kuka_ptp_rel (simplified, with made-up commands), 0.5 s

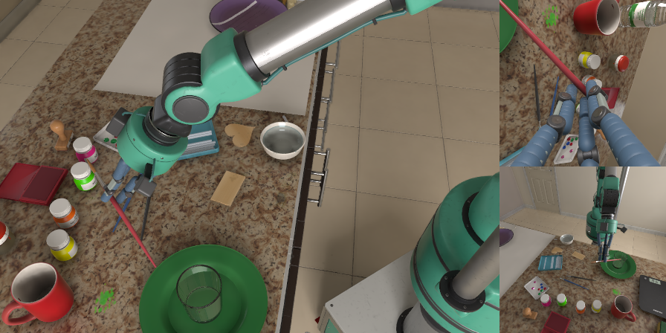R joints -63 6 24 90 -1 24 48, 409 756 224, 27 52 -81, -34 84 43, 16. Torso joints 147. Camera -124 759 864, 55 -31 -77, -50 -86 -2

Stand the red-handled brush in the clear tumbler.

PTP_REL {A1 -3.50, A2 -5.77, A3 1.69, A4 4.96, A5 -0.65, A6 -8.90, A7 -15.20}
GRIP(0.0)
